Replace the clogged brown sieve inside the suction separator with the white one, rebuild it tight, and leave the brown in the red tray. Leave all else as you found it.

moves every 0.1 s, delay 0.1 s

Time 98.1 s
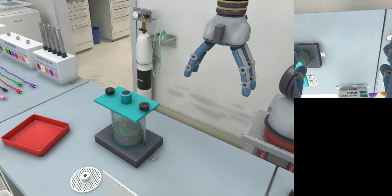C533 R544563374500600499577499436126t518426647i518574647m482574647r482426647e631478404

hold
B500496500
B500485500
B501471499
B501457499
B501447499
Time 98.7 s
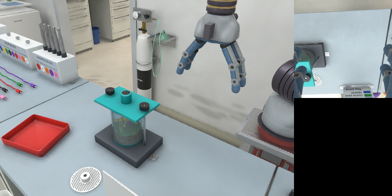C533 R538563379500600499577500436126t518426647i518574647m482574647r482426647e626478408

B501440499
B501438499
B502439499
B502445500
B501454500
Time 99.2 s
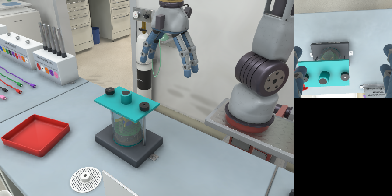C533 R513563399500600499577499436126t518426647i518574647m482574647r482426647e602478427

B500467499
B500482499
hold
hold
hold
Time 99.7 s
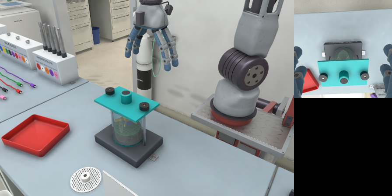C533 R504563407500600499577499436126t518426647i518574647m482574647r482426647e590478437

hold
hold
R500496499500515500500t500501500i500499500m500499500r500501500
R499493497501531500500t500505500i500495500m500495500r500505500
R499495493501541500500t500508500i500492500m500492500r500508500
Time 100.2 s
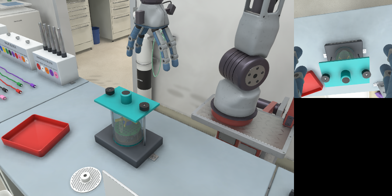C533 R504562407500600499567499425126t518427647i518573647m482573647r482427647e591478437

R498500489500545500500t500510500i500490500m500490500r500510500
R498502488500547501500t500510500i500490500m500490500r500510500
R498504488500548501500t500508500i500490500m500490500r500510500
R498505487500548500500t500506500i500490500m500490500r500510500
R498505488499548500500t500505500i500489500m500489500r500511500
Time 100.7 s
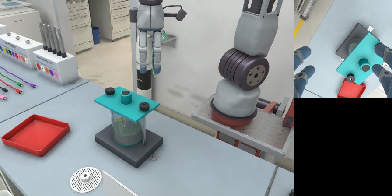C533 R503562401500600500490500400100t518442647i518558647m482558647r482442647e588478436

R498505488500548501500t500506500i500489500m500489500r500511500
R499504488500548501500t500507500i500489500m500489500r500511500
R498505488500548500500t500508500i500489500m500489500r500511500
R498505488499548500500t500508500i500489500m500489500r500511500
R498505488499547500500t500508500i500489500m500489500r500511500
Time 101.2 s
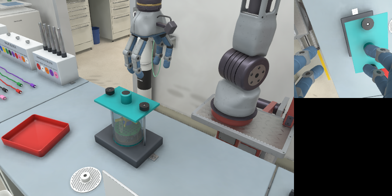C533 R502564395500600500417500444073t518452647i518541647m482541647r482459647e584478434

R498504488500547501500t500508500i500488500m500488500r500512500
R498505488500548501500t500508500i500488500m500488500r500512500
R498505488500548501500t500509500i500494500m500494500r500506500
R498505488499548500500t500510500i500495500m500495500r500505500
R498505487499548500500t500511500
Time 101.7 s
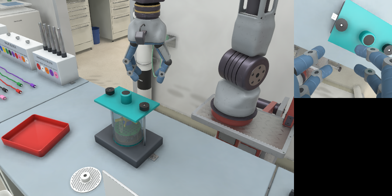C533 R501567388500600500403500526046t518465647i518527647m482527647r482473647e580478432

R498504488500548500500t500504499i500493498m500493498r500507498
R499505488500548501500t500514495i500478492m500478492r500522492
R498505488500548501500t500503500i500501500m500501500r500499500
R498505488500547501500t500505499i500497499m500497499r500503499
R498505488500547500500t500497502i500511503m500511503r500489503
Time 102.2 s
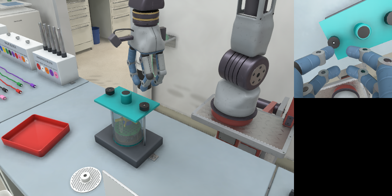C533 R500569382500600500458500591022t518478645i518516644m482516644r482484644e577479429

R499504488499547500500
R498504489499544500500i500506502m500506502r500494502
R499503491500538501500
R499503494500523500500
R500501498500509500500
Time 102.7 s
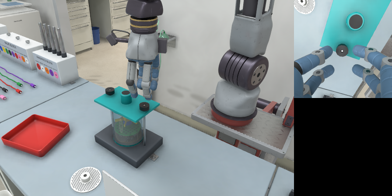C533 R499572376500600500531500595031t518476646i518524647m482524647r482476647e573479427

hold
hold
R500506500t500501500i500498500m500498500r500502500
R500513500t500504500i500495500m500495500r500505500
R501520500t500505499i500492498m500492498r500508498
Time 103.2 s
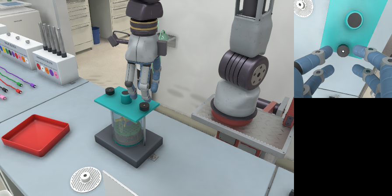C533 R499573376500600500535500594030t518477646i518523647m482523647r482477647e573479426

R501522501t500501500i500499500m500499500r500501500
R501520501t500502500i500498500m500498500r500502500
R500515500t500503501i500497501m500497501r500503501
R500509500
Rt500504500i500495500m500495500r500505500
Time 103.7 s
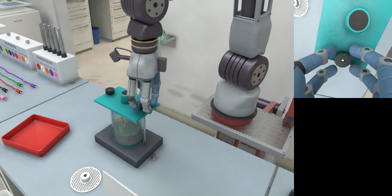C533 R499583376500600500535500594019t518482647i518517647m482517647r482483647e570480424

Rt500505500i500495500m500495500r500505500
Rt500505500i500495500m500495500r500505500
Rt500505500i500495500m500495500r500505500
Rt500505500i500495500m500495500r500505500
R500500500500498500500t500501500i500495500m500495500r500505500
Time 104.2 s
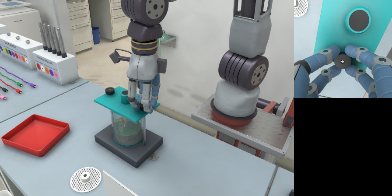C533 R499583376500600500535500594006t518488647i518510647m482510647r482490647e569480424

R500500500500482500500i500499500m500494500r500506500
R499500500500462500500t500508496i500489495m500490495r500510495
R499500500500450500500t500516492i500478488m500482489r500520488
R499500500500446499500t500517492i500474485m500478486r500523486
R500499500500446499500i500478488
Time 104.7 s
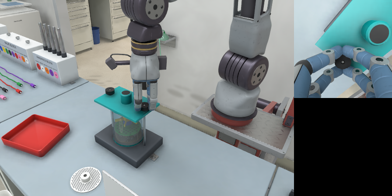C533 R499583376500600500480500598000t519495644i518503644m482505645r482494646e569480424

R500498500500446500500t499510495i500483491m500483490r500518490
R500498499500446500500t499510495
R500498500500446500500t499511494i500482489m500481489r500519489
R500499500500446499500t499513493i500479487m500478487r500522487
R500499500500446499500t499515491i500476484m500475484r500525484
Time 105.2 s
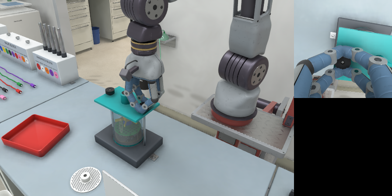C533 R499583377500600500408500538000t519497644i518502644m482503644r482497644e569480424

R500498500500446500500t499511494i500482489m500481489r500519489
R501498500500446500500i500481489
R501499500500446500500t499513493i500479487m500478487r500522487
R500499500501446499500t499515491i500476484m500475484r500525484
R500498500501446499500t499516491i500475484m500474483r500526484
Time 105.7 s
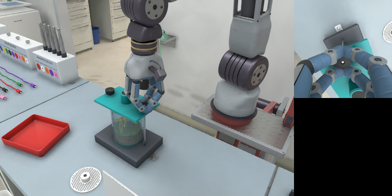C533 R499583376500600499417500445000t519497644i518502644m482503645r482497644e569480424

R500499500500446500500
R501499500500446500500t499514492i500477486m500476485r500524486
R500499500500446500500t499517491i500474484m500474483r500526483
R500499500500446499500i500474483
R500499501500446500500t499516491i500475484m500475484r500525484
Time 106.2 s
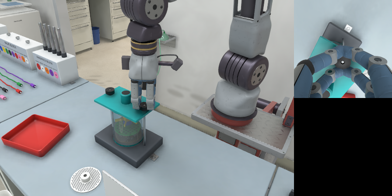C533 R499583376500600500499500400000t520497644i518503645m482503645r482497645e569480424

R500499500500446500500m500474484r500526484
R500499500500446500500t499517490i500473483m500473483r500527483
R500499500501446500500r500527482
R500499500500446500500t499515492i500475485m500475485r500525485
R500499500500445500500t499511494i500480489m500481489r500520489
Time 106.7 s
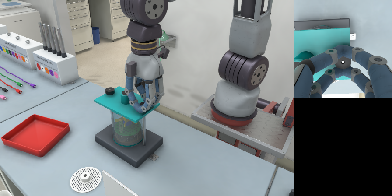C533 R499583376500600500582500443000t520498644i518503645m482503645r482497645e569480424

R500499501500446500500
R500499500500446500500t499507496i500485492m500486492r500515492
R500499500500447500500t499497500i500498498m500499498r500501498
R500499500500463500500t499489502i500510501m500511501r500490501
R500499500500486500500t499487503i500513502m500513502r500487502
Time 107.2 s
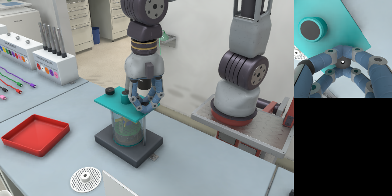C533 R499583376500600500594500534000t520496645i518504645m482503645r482496645e569480424

R500500500500516500500t499488502i500513502m500514502r500487502
R500500500500541500500t499495500i500509501
R500500500500554500500t500499500i500502500m500502500r500498500
R500500500500557500500t500501500r500501500
R500500500500558500500i500498500
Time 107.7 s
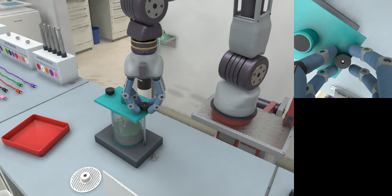C533 R499583376500600500598500482018t518484647i518517647m482517647r482483647e569480424

R500500500500558500500
R500500500500558501500
R500500500500558501500
R500500500500557500500
R500500500500557500500
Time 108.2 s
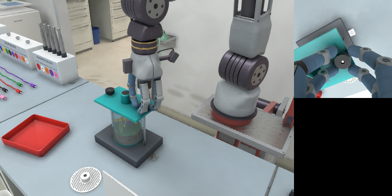C533 R499583376500600500534500406016t518484647i518516647m482516646r482484647e570480424

R500500500500558500500
R500500500500558500500
R499500500500558501500
R500500500500558501500
R500500500499557501500
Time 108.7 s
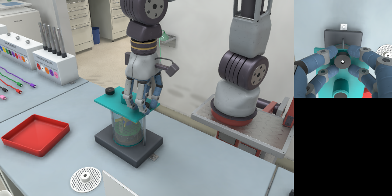C533 R499583376500600500436500423016t518484647i518516647m482516646r482484647e569480424

R500500501499557500500
R500500501500558500500
R500500500500558500500
R500500499500558501500
R500500500500558501500
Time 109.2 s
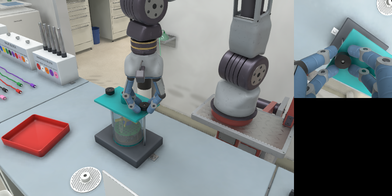C533 R499583376500600500401500517016t518484647i518516647m482516646r482484647e569480424

R500500500500557500500
R500500500500557500500
R500500500500558500500
R500500500500558501500
R500500500500558501500
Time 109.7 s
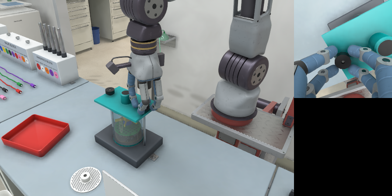C533 R499583376500600500465500594016t518484647i518516647m482516646r482484647e569480424

R500500500500558501500
R500500500500558500500
R500500500500556500500t500501500i500499500r500501500
R500500500500541500500t500505500i500495500m500496500r500505500
R500500500500523501500t500505500
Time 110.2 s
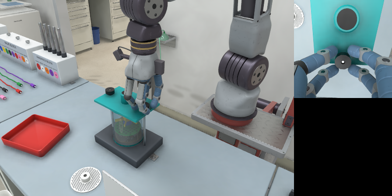C533 R499583376500600500561500579014t518485647i518515647m482516646r482485647e569480424

R500500500500509500500t500505500i500495500m500495500r500506500
Rt500505500i500494500m500495500r500506500
R500500500500500500500t500505500i500495500m500495500r500506500
Rt500503500i500497500m500495500r500501500
R500500500500498500500t500504498i500493497m500495498r500507497
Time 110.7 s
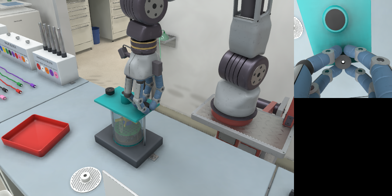C533 R499583376500600500571500570002t518492647i518509648m482510647r482491648e569480424

R500500500500481500500t500512493i500481490m500483491r500519490
R500500500500459500500t500520488i500471482m500473483r500530482
R500500500500446500500t500521488i500471481m500471482r500531480
R500499500500443500500
R500499500500443500500r500525484
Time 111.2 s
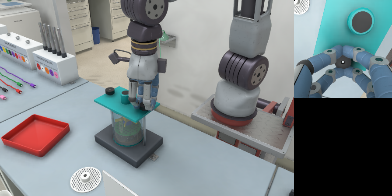C533 R499583376500600500520500598000t519495645i518505645m482504644r482498644e569480424

R500499500500442499500
R500498500500442499500
R500498500500442500500
R500499500500442500500i500473483
R500499500500442499500
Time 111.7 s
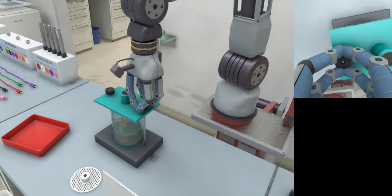C533 R499583377500600500425500566000t520497645i518504645m482504644r482498644e569480424

R500499500500442499500
R500499500500443500500
R500498500500443500500
R500499500500442500500
R500499500500442500500
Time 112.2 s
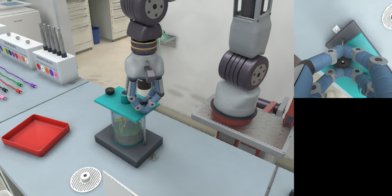C533 R499583376500600500405500469000t520497645i518504645m482504644r482498644e569480424

R500499500501442500500
R500499500501442499500
R500499500500442499500
R501499500500442500500
R501499500500442500500
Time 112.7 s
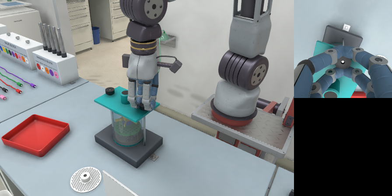C533 R499583376500600500479500402000t520497645i518504645m482504644r482498644e569480424

R500499500500442500500
R500499500500442499500r500526483
R500499501501442500500
R500499500501443500500
R500499500500443500500
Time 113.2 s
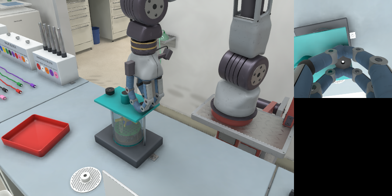C533 R499583376500600500574500433000t520497645i518504645m482503644r482498644e569480424

R500499501500442499500
R500499501500442500500t499513493i500478487m500481489r500520488
R500499500500443500500t499500498i500494496m500496497r500504497
R500499500500458500500t499490502i500509501m500509502r500490502
R500499500500479500500t499487502i500512502m500512503r500486502
